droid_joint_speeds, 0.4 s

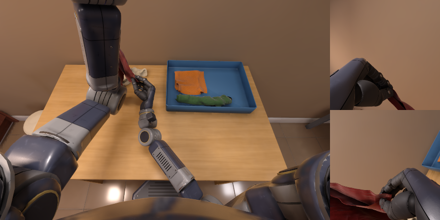R joints 76 -20 -111 77 37 32 42, 499 126 1073, 64 72 27, 75 -66 0, 0, tips 15 46 121, 21 56 125, 4 55 125, -13 50 121, -27 52 109. L joints -10 68 -19 109 -44 -111 16, 523 187 1375, 56 34 -75, -63 -41 -66, 0, tips 18 -43 125, 22 -52 126, 5 -43 124, -13 -47 122, -28 -49 110. Torso joints 677. Base. Head 0 60. Camera 100 1 1522, 50 0 -87, 0 -100 0

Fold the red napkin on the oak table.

[-0.47, 0.60, 0.42, 0.52, 0.51, -0.68, -0.03, 1.00, 0.000, 0.000, 0.000, 0.000, 0.000, 0.000, 0.000, 0.000, 0.000, 0.000, 0.000, 0.000, 0.000, 0.000, 0.000, -0.10, -0.13, 0.24, 0.17, 0.08, 0.12, -0.13, 1.00, 0.000, 0.000, 0.000, 0.000, 0.000, 0.000, 0.000, 0.000, 0.000, 0.000, 0.000, 0.000, 0.000, 0.000, 0.000, 0.003, 0.000, 0.000, 0.000, 0.00, 0.00]
